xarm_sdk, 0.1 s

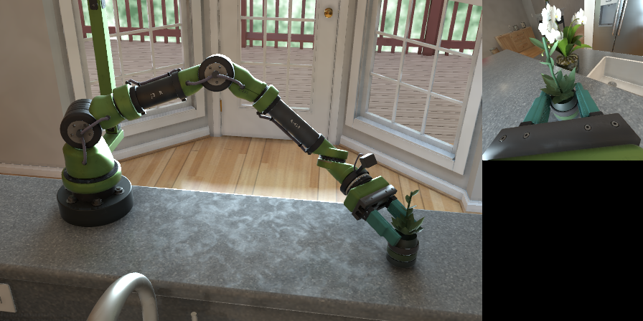R 684 -93 71, 66 -67 -34, -71 -71 -1, 49. Camera 502 -977 706, -14 86 -49, 99 16 0
arm.set_servo_cartesian([684.0, -92.6, 70.9, -179.0, -70.2, -46.0])
arm.set_gripper_position(442)

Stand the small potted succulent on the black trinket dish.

arm.set_servo_cartesian([684.0, -92.7, 69.0, -178.9, -69.7, -45.7])
arm.set_gripper_position(804)
